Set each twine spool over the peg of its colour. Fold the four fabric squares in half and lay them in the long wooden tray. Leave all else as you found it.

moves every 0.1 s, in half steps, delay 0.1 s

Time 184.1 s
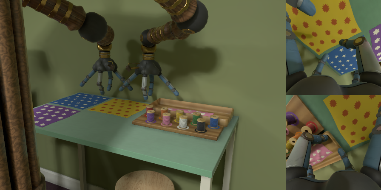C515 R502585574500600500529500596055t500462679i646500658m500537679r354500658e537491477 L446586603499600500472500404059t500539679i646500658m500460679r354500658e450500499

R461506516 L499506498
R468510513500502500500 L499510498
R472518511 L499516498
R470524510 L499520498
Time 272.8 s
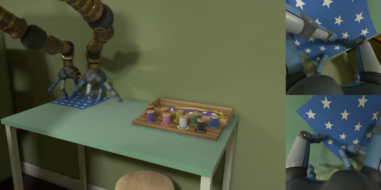C515 R430603613499600500531500595063t500458679i646500657m500541679r357500661e455491520 L388603637500600500469500405061t500540679i646500657m500459679r354500657e382512534

Rt500499500m500495500 L499510496t500494500m500501500
Rm500495500 Lt500494500
R499508496m500495500 L499508496t500494499
Rm500495500 Lt500493499m500501500
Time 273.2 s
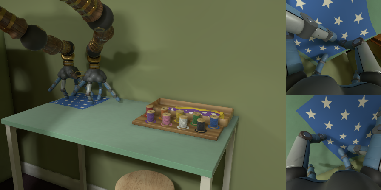C515 R430603613499600500531500595060t500458679i646500657m500537679r358500661e454491520 L388603637500600500469500405057t500536680i646500657m500459679r354500657e382512534

Rm500494500 L499506496t500494500
R498506494 Lt500495500
R498506494m500494500 L499506496500500500500t500494500
Rm500494500 Lt500493499
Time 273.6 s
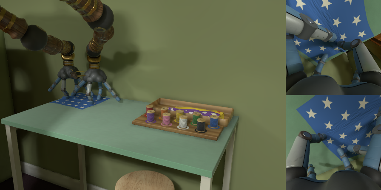C515 R430603614499600500530500595057t500457679i646500657m500534679r358500661e455491520 L388603637500600500469500405051t500530680i646500657m500459679r354500657e382512534

Rm500494500 L499506498t500493499
Rm500493499 Lt500493499
Rm500493499 Lt500494500
Rm500493499 Lt500495500
